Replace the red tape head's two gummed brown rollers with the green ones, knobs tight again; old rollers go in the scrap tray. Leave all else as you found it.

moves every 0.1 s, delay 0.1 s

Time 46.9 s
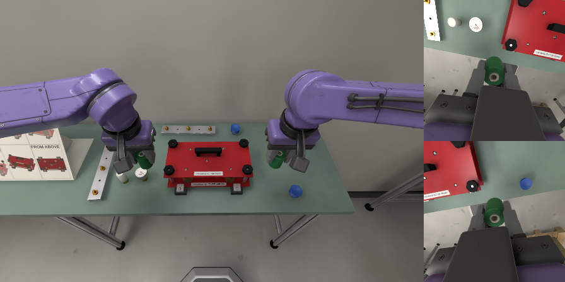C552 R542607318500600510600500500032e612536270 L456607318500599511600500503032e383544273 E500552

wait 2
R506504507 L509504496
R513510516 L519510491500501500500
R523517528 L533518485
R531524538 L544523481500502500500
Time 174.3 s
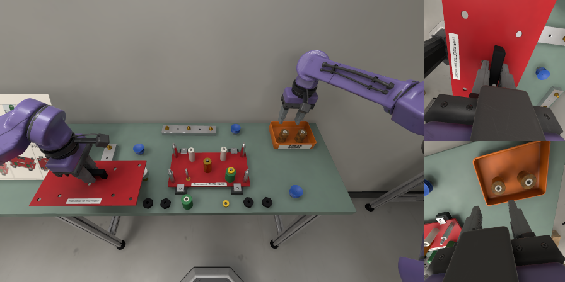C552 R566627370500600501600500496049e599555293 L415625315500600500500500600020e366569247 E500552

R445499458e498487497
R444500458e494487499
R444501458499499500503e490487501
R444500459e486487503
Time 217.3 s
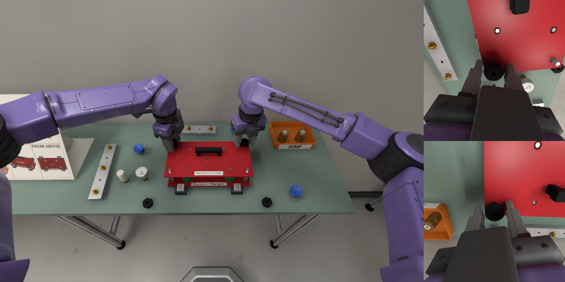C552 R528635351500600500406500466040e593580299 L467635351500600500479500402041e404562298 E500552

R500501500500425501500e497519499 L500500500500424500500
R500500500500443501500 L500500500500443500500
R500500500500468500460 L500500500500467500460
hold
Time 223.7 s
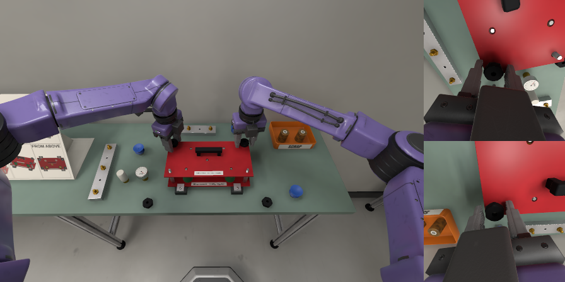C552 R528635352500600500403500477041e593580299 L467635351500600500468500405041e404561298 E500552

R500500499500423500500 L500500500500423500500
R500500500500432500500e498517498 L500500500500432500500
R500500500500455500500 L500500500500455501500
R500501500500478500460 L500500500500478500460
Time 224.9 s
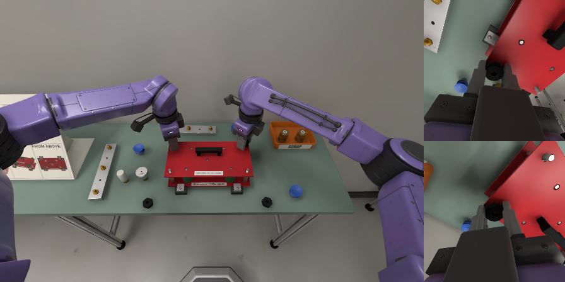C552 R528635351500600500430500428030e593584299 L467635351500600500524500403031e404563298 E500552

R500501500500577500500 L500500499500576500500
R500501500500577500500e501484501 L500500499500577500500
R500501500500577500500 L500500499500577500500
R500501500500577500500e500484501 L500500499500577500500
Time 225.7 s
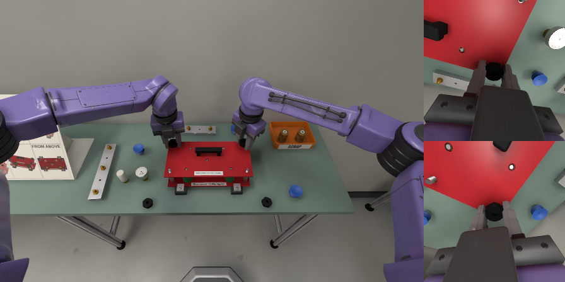C552 R528635352500600500445500583030e593573300 L467635351500600500400500496031e405559298 E500552

R499501500500577500500 L500500499500578500500
R499501500500577500500e497483500 L500500499500577500500
R499501501500577500500 L500500499500577500500
R499501501500577500500e495483500 L499500499500577500500
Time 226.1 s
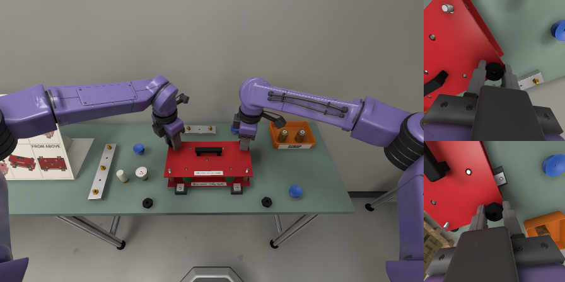C552 R528635351500600500530500595030e593567300 L467635351500600500435500576031e406557298 E500552

R499501501500577500500 L499500499500577500500
R499501501500577500500e494481499 L499500499500577500500
R499501501500577500500e493481499 L499500499500577500500
R499501501500577500500 L499500499500577500500
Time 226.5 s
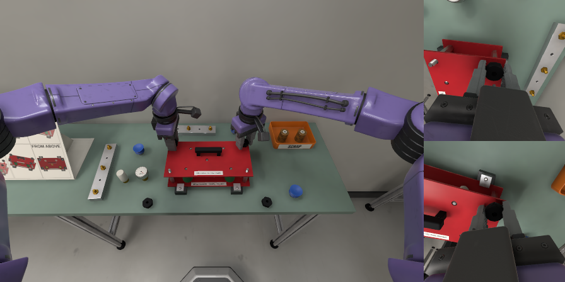C552 R528635351500600500593500537030e591561300 L467635351500600500518500598031e406556298 E500552

R499501502500577500500e491482499 L499500500500577500500
R499501502500578500500 L499500500500577500500
R500501502500578500500e489480498 L499500500500577500500
R500501502500568500500 L499500500500568500500
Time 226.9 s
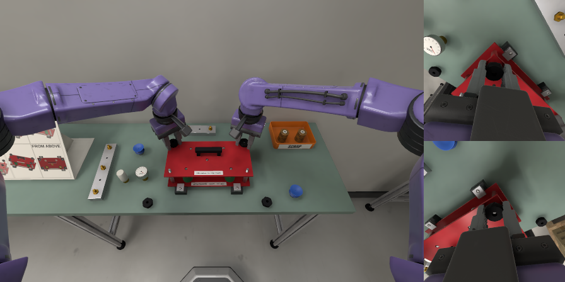C552 R528635351500600500587500450030e588554299 L467635351500600500588500548031e407555298 E500552

R500501501500545500500 L499500500500546500500
hold
hold
hold
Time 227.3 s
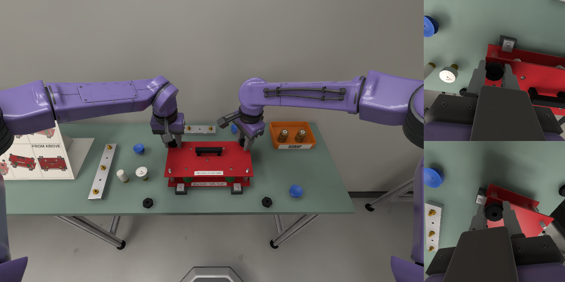C552 R528635351500600500552500415030e585549299 L467635351500600500600500499031e407554298 E500552

hold
R500500500500500500500 L500500500500500500500
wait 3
R500500500500500500511 L500500500500500500510
hold
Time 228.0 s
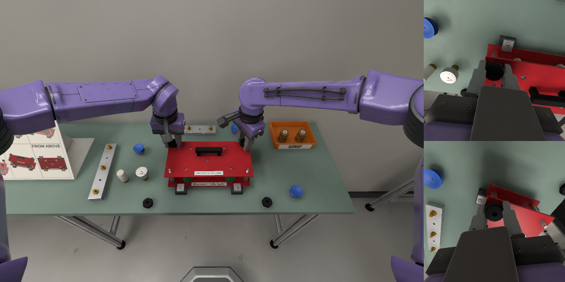C552 R528635351500600500551500414030e585549298 L467635351500600500600500498031e408554298 E500552

R500500500500499500500
R500500500500485500500 L500500500500485500500
R500500501500463500500e506511502 L500500500500463500500
R500500501500444500500 L500500500500444500500
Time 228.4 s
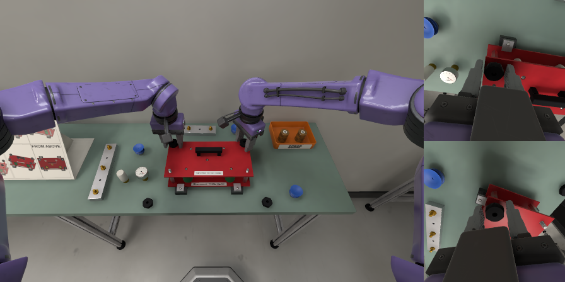C552 R528635351500600500554500416041e585549298 L467635351500600500600500501041e407554298 E500552

R500500501500433500500e511520502 L500500500500434500500
R500501500501430500500 L500500500500431500500
R500500500500429500500e511521501 L500500500500430500500
R500500500500429500500 L500500499500430500500
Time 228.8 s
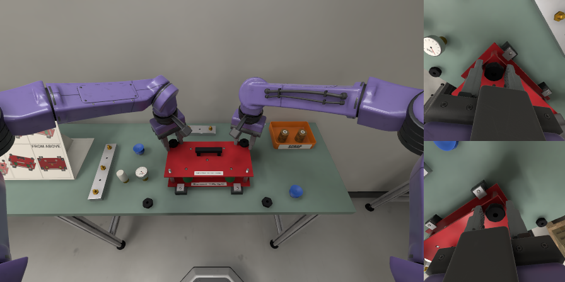C552 R528635351500600500596500471041e588555299 L467635351500600500576500565041e407555298 E500552

R500500500500429500500e509522501 L500500499500430500500
R500500500500429500500 L500500499500430500500
R501500500500429500500 L500500500500430500500
R501500500500429500500e506518500 L500500500500430500500
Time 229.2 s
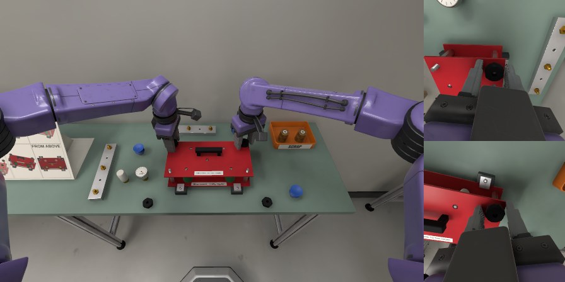C552 R528635351500600500586500550041e591561300 L467635351500600500505500600041e407556298 E500552

R501500500500429500500 L500500500501430500500
R500500500500429500500e506519499 L500500500500430501500
R500500500501429500500 L500500500500430500500
R500500500500429500500e504518499 L500500500500430500500
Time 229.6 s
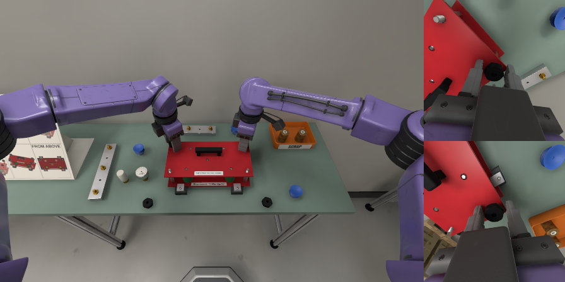C552 R528635352500600500522500598041e592567300 L467635351500600500431500573041e406557298 E500552

R500500500500429500500 L500500500500430500500
R500501500500429500500e503517500 L500500500500430501500
R500500500500429500500 L500499500500430500500
R500500500500429500500e502517499 L500500500500430500500e498503500
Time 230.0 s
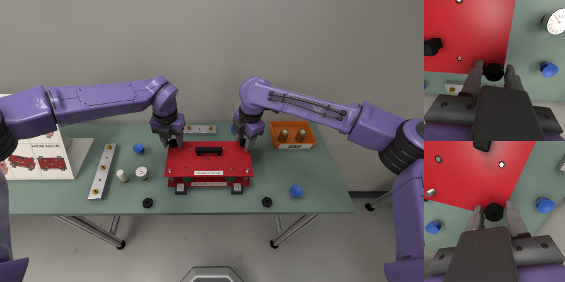C552 R528635352500600500443500582041e593572300 L467635351500600500400500500041e406558298 E500552

R500500500501429500500 L500500499500430500500
R500501499500429500500e500519499 L500500499500430501500
R500500499500429500500 L500500500500430501500
R500500500500429500500e499516499 L500500500500430500500
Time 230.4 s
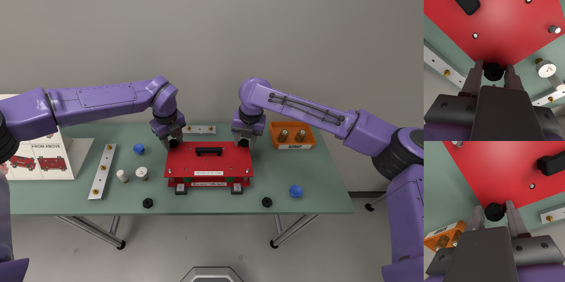C552 R528636352500600500401500514041e594578299 L467635351500600500431500427041e405559298 E500552

R500500500500429501500 L500500500500431500500
R500500500500443501500e499514499 L500500500500444500500
R500500500500465500460 L500500500500466500460
hold
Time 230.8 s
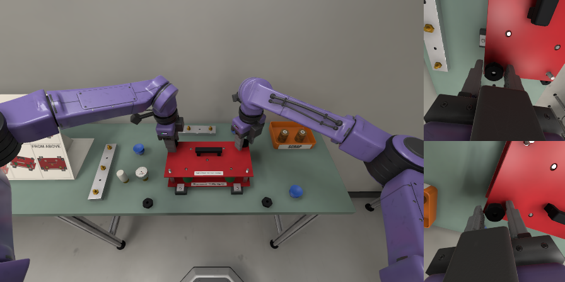C552 R528636351500600500421500439041e593583299 L467636351500600500502500400041e405561298 E500552

R500500500
hold
hold
R500500500501515500500 L500500499500514500500
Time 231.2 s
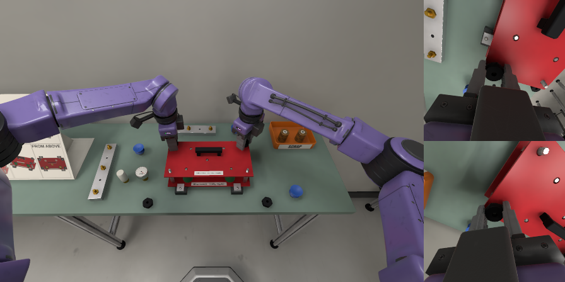C552 R528635351500600500430499429030e593584299 L467635351500600500515500401030e405561298 E500552

R500500500500537500500e502492500 L500500499500535500500
R500500500500557500500 L500500499500554500500
R500500500500567499500e502486500 L500500499500564500500
R500500500500571499500 L500500499500568500500
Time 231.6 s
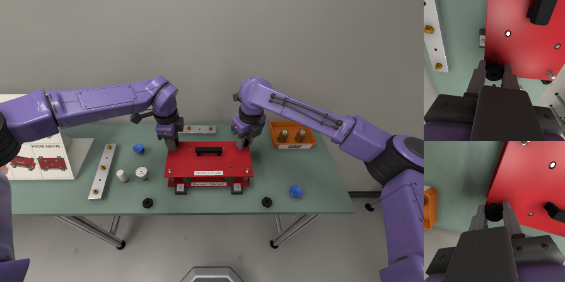C552 R528635351500600500410499456030e594582299 L467635351500600500484500401030e405560298 E500552

R500500500500572499500e500485501 L500500499500569500500
R500500500500572499500 L500500499500569500500
R500500500500572499500e499486501 L500500499500569500500
R500500500500572500500 L500500499500570500500
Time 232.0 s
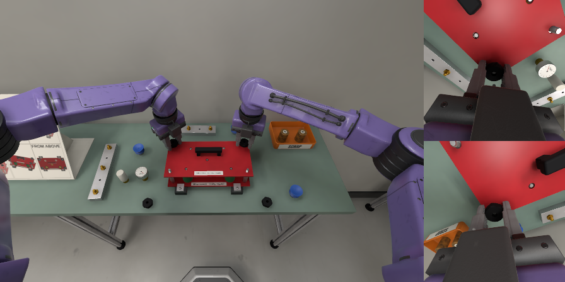C552 R528635351500600500407500536030e594576299 L467635351500600500419500442030e405559298 E500552

R500500500499572500500e497485501 L500500499500570500500e501496500
R500500500499572500500 L500500499500569500500
R500500500499572500500e495484502 L500500499500569500500
R499500500499572500500 L500500499500569500500
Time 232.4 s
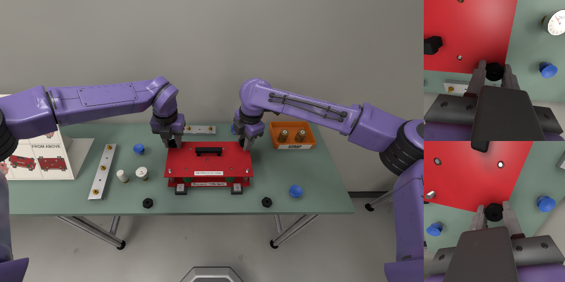C552 R528636351500600500464500593030e594571300 L467636351500600500402500518030e406558298 E500552

R499500501499572500500e495485501 L500500499500569500500
R499500501499572500500 L500500499500569500500
R499500501499572500500e495485500 L500500499500570500500
R499500501499572500500 L500500499500570500500
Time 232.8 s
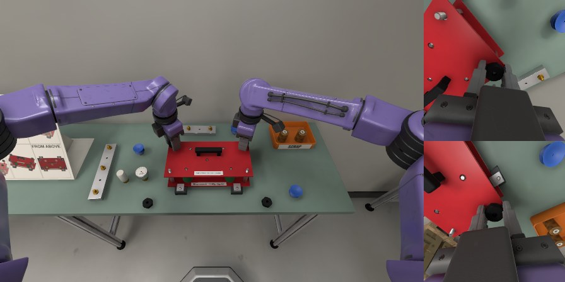C552 R528636351500600500554500584030e592564300 L467636351500600500452500588030e406556298 E500552

R499500501499572500500e493483500 L500500499500569500500
R499500501500569500500 L500500499500566500500
R500500501500564500500e494485499 L500500499500562500500
R500500501500555500500 L500500500500555500500
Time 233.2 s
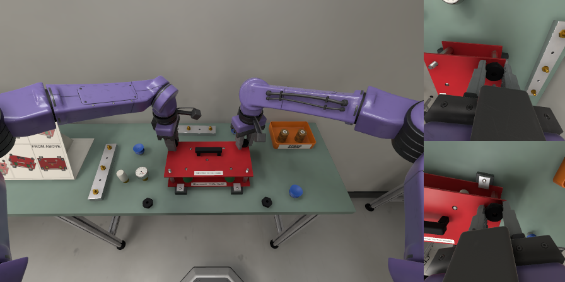C552 R528636351500600500596500528030e590559300 L467636351500600500519500598030e407556298 E500552

R500500501500547500500 L500500500500548500500
R500500501500539500500e495490499 L500500500500540500500
R500500501500533500500 L499500500500533500500
R499500500500526500500 L499500500500526500500
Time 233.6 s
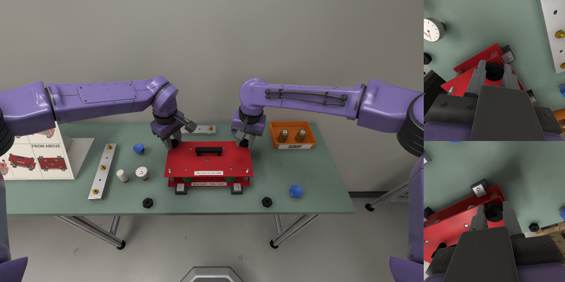C552 R528636351500600500595500470030e588555299 L467636351500600500570500572030e407555298 E500552

R499500500500521500500 L499500500500521500500
R499500500500516500500 L499500500500516500500
R499500500500512500500 L500500500500513500500
R499500500500508500500 L500500499
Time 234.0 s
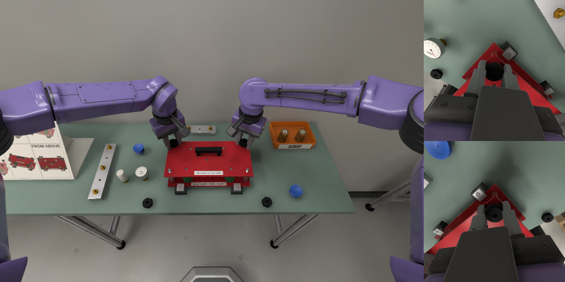C552 R528636352500600500585500447030e587552299 L467635351500600500585500552031e407554298 E500552

L500500499500505500500
hold
hold
R499500500500502500515 L500500499500502500514
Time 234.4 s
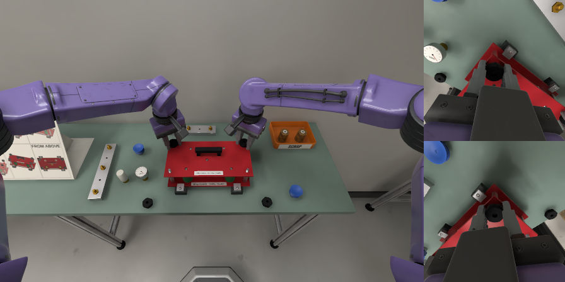C552 R528636351500600500582500443030e586552299 L467635351500600500588500547031e407554298 E500552

hold
hold
hold
hold
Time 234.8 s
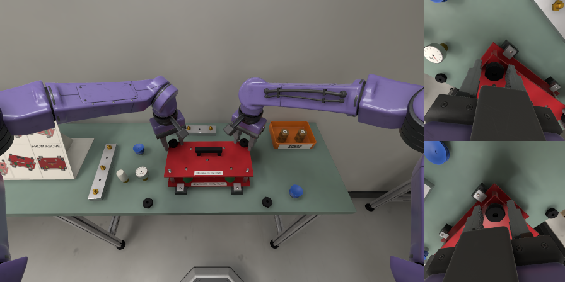C552 R528636351500600500581500441045e586552299 L467636351500600500589500545045e407554298 E500552

R500493500e503500499 L500493500
R500483500 L500482500
R503472493500496500500 L497471494500503500500
R507466483500490500500 L493466484500507500500
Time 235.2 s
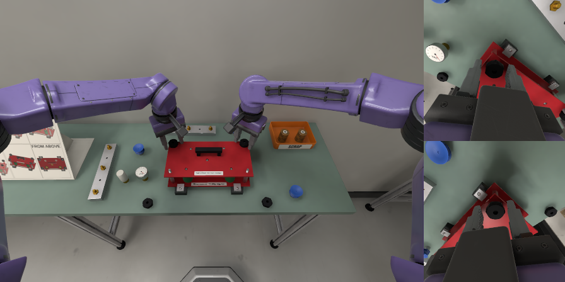C552 R528633351500600500581500441045e587551298 L467632351500600500589500545045e407553297 E500552

R513471468500485500500e528485480 L486471468500511500500
R518482454500482500500e537491476 L480482454500513500503
R522492444500481500500e542496472 L476492444500514500500
R524498440500481500503e543499469 L474498440499514500500
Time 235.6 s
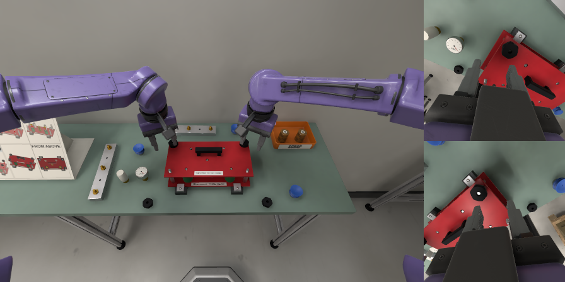C552 R532624341500600500589500455045e595547293 L462624340500600501594499534048e400548291 E500552

R525500438500481500500e542502466 L473500438499514500500
R524500437499481500500e540506465 L473501437499514501500
R523507441499480499500e537511467 L475507441499515501500
R521517447499479499500e532517472 L478516446499515501500
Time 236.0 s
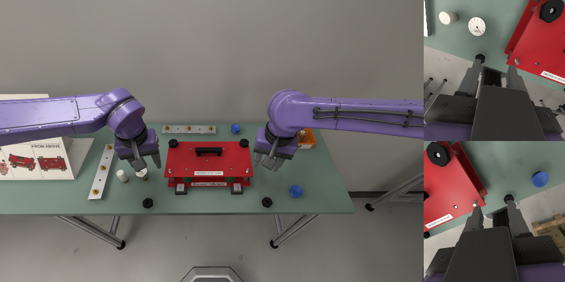C552 R540624321499600501597501476045e609547282 L453624320501600501598499518048e385548278 E500552

R516534461499480499500e522522485 L483532460499514500500
R509549478499484500500e509525500 L490548477499512500500
R503558491499490500500e501526511 L496558491499508500500
R501559498499495500500e495524516 L499560498
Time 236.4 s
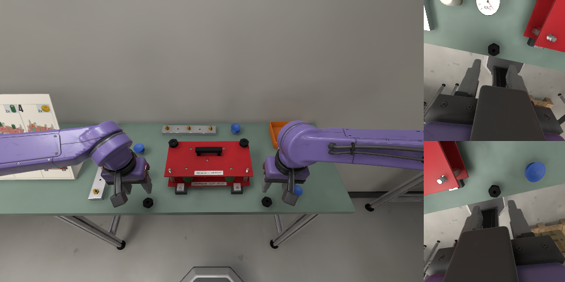C552 R545635309500600501600500497048e618553276 L448635308501600501600499503048e377554270 E500552

R500550499e494521515 L500551500
R500538499500499500500 L500539499
R500524499 L500524498
R500512499 L500512499
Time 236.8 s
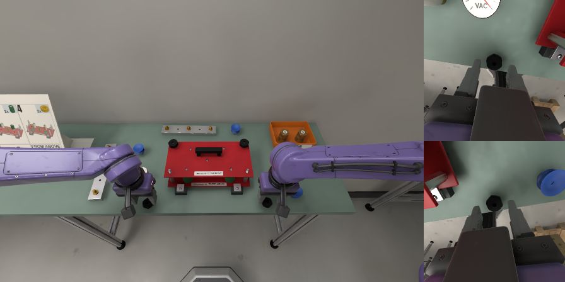C552 R545652308500600499600500500048e616561280 L448651307500600500600500500048e379559275 E500552

hold
hold
hold
R500501500 L500501500
R500506500 L500506500
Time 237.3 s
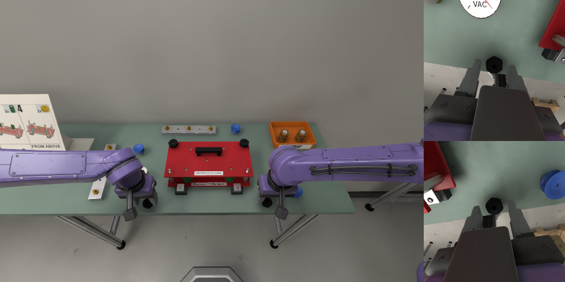C552 R545653308500600500600500500048e616562281 L448653308501600500600499500048e380560276 E500552

R500512500 L500512500
R500515500 L500515499
R500514500 L501515500
R500510500
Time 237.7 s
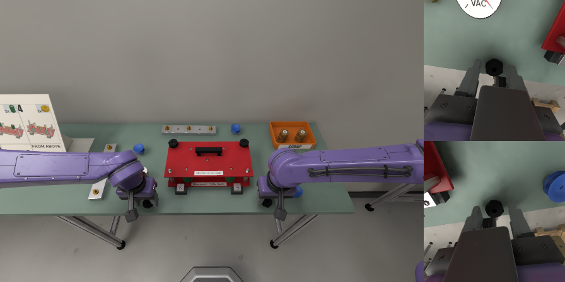C552 R545657308500600500600500500048e615563282 L448656308501600500600499500048e380561277 E500552

L500505500
hold
hold
hold
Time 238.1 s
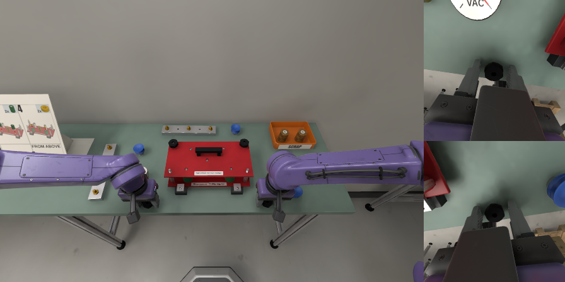C552 R545659308500600500600500500048e614564283 L448659308501600500600499500048e381562278 E500552

R500500500500500500460 L500500500500500500460
R500500500500500500460 L500500500500500500460
R500500500500500500460 L500499500500500500467
R500500500500500500490
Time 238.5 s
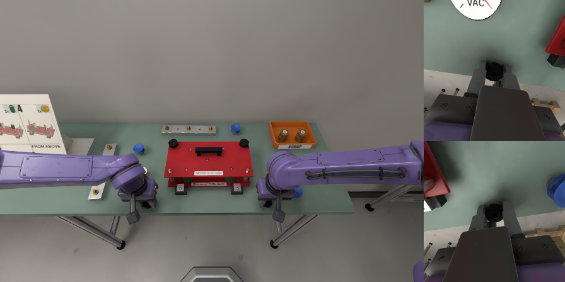C552 R545659308500600500600500500030e614564283 L448659308501600500600499500030e381562278 E500552

R500495500500500500490 L500494500
R500486500500500500490 L501484500
R500474500e506491491 L501471500
R500463499e507486488 L500458499
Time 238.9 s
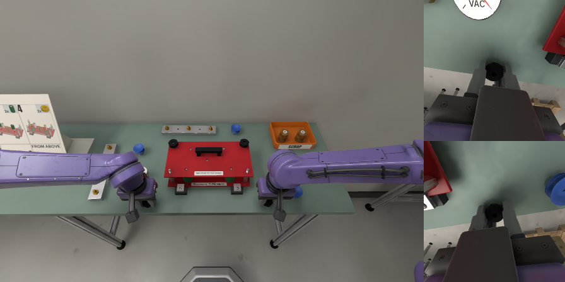C552 R545655308500600500600500500030e615562282 L448654308501600500600499500030e380560276 E500552

R500455499e507482486 L500450499
R500450499e507480485 L500446499
R500453499500493500500e505483486 L500451500499488501500
R500461500500480499500e505489489 L500463500499468501500
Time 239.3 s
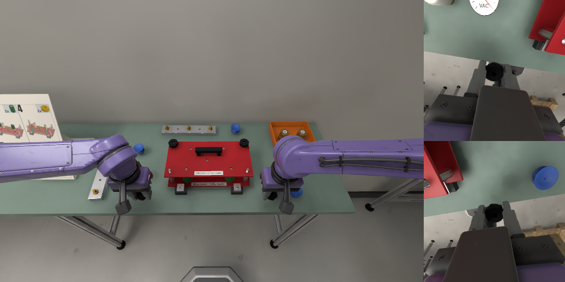C552 R545642308500600500600500500030e617558278 L448640308501600501600499501030e378556272 E500552

R500470500500465499500 L500474500499449501500
R500477500499452499500 L500480500500439500500
R500480501499445500500 L501482501500435500500
R499483501500442500500e503505498 L502485502500435500500e499503499
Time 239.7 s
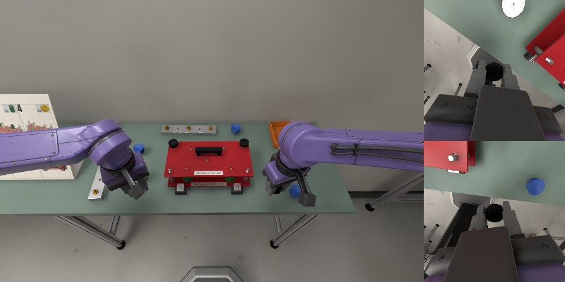C552 R545631308500600500591500540030e619555274 L448630308500600500584500554030e377553269 E500552

R498486503500441500500e502507501 L504487504500434500500
R496489504500441500500e498507505 L506490505500434500500
R494492507500441500500e495505508 L508493507500434500500
R491494509500441500500e495506510 L510496509500434500500
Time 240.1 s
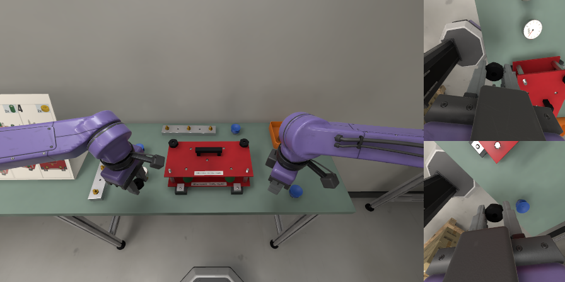C552 R544627309500600500545500589030e619557275 L449626309500600500523500597030e377554269 E500552

R490496510500440500500e493507512 L511498511500435500500
R488498511500440500500e492508514 L513499512500435500500
R488500512501441500500e491509514 L513499512500434500500
R488500513501441500500e491510514 L513500512500434500500
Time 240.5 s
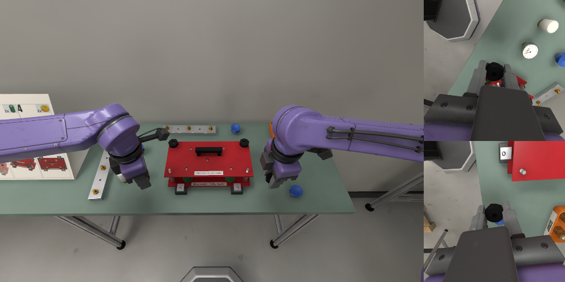C552 R541625312500600500478500598030e617559278 L453625312500600500450500587030e380554274 E500552

R488500513501441500500e490511514 L513500512501434500500
R487500513500440500500e490510514 L513500512501434500500
R487500513500440500500e490513514 L514500512501434500500
R487500513500440501500 L514499512500434500500
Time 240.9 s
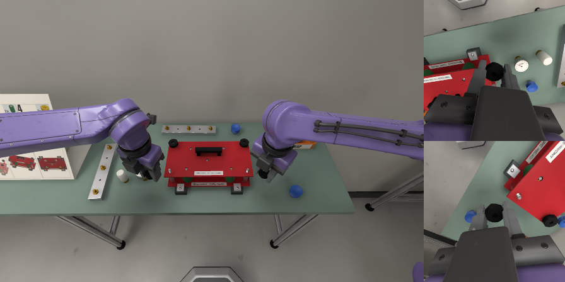C552 R537625317501600500421500561030e614562283 L457625317500600500404500527030e383554279 E500552

R488500512500441501500 L514500512500434500500
R488500512500441501500 L514500512500434500500
R488500512500441500500e489515512 L513500512500434500500
R487500512501440500500e488516512 L513500512500434500500
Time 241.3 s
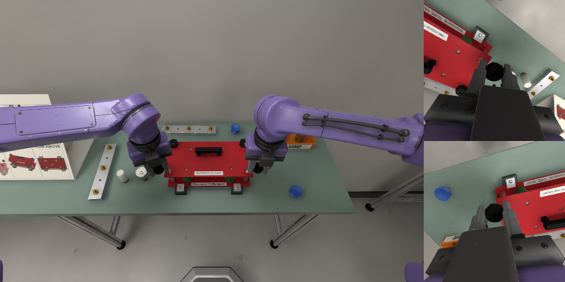C552 R532626321500600500400500497030e610566288 L462625321500600500412500453030e387555284 E500552

R488502512501440500500e489519511 L512501511500434500500
R491504510501441500500e491518508 L511503510500434500500e509510511
R494508506500444500500e494518506 L509506507501436500500
R497510503500451500500e497519502 L505509504501439500500e503510505
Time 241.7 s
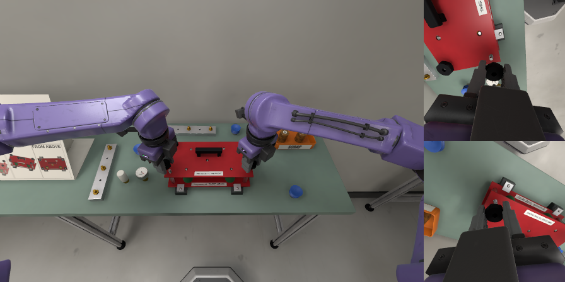C552 R529627325500600500431500428030e606573292 L466626325500600500478500402030e392558289 E500552

R498510501500462500500 L503511501500449500500e501512504
R499510500500475500500 L501511500500463500500
R500511500500487500500 L500512500500478500500
R500512500500494500500 L500512500500489500500
